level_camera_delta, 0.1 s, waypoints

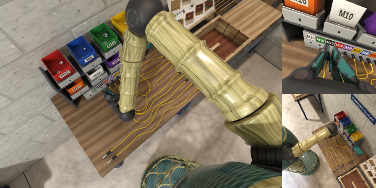R -219 894 401, -58 45 68, 77 1 64, 12. Camera 984, -2 92 40, 100 2 0

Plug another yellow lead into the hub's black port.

R494517507500500500488
